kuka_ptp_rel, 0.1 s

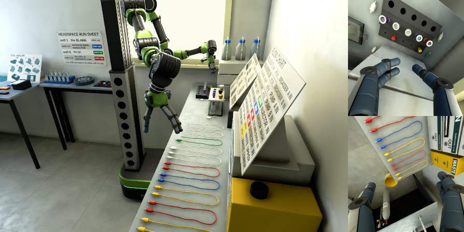R joints 65 58 40 -25 -108 -46, 342 -879 322, 17 -27 -95, 91 -33 26, 126, tips 0 -75 146, 12 74 147, -12 74 147. L joints -3 12 94 -42 -108 -79, 550 270 194, 15 4 -99, -29 96 0, 25, tips 0 22 145, 12 -20 146, -12 -20 147. Torso joints 825. Base. Camera 499 -1583 757, -13 87 -47, 99 13 -3

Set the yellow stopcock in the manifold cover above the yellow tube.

L: PTP_REL {A1 2.97, A2 -0.61, A3 -2.42, A4 3.49, A5 7.01, A6 -4.89}
L: GRIP(25.1)
